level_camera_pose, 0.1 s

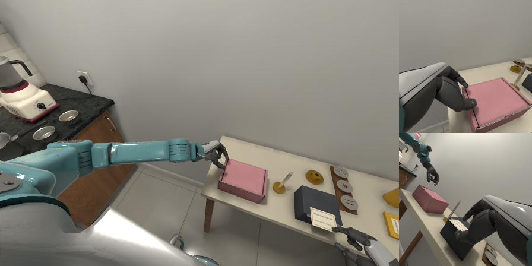R 420 566 95, -29 76 58, -12 -63 77, 17, tips 15 24 124, 15 70 125, 7 44 74. L 100 536 350, 61 77 -21, -33 0 -94, 20, tips 15 -22 124, 15 -71 126, 6 -43 74. Base. Camera 1468, 0 73 69, 100 0 0
R605641274471576558488437577017t500500500i500500500m500500500 L525634338561577479467500406020t500500500i500500500m500500500 B500500500

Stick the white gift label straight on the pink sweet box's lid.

R612639270471573562476432569018m500500499 L525634338561577479467500406021
